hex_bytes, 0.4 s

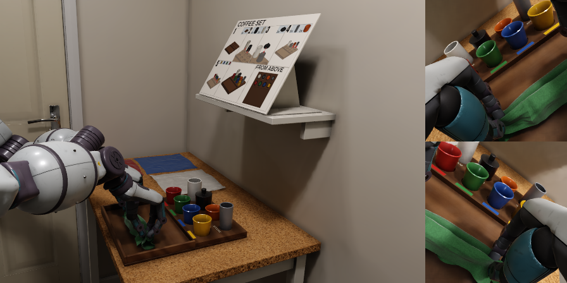R -174 518 925, 1 100 0, 85 -1 53, 0, tips 21 49 151, 28 68 154, 6 66 153. L -261 520 1089, 1 100 0, -93 1 -38, 0, tips 22 -50 151, 29 -68 154, 5 -67 153. Base. Camera 570, 1 26 97, 100 -4 0

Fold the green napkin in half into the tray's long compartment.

7F48C9856800800800FFF8008008008008008008008008007F172B852800800800FFF800800800800800800800800800800800800
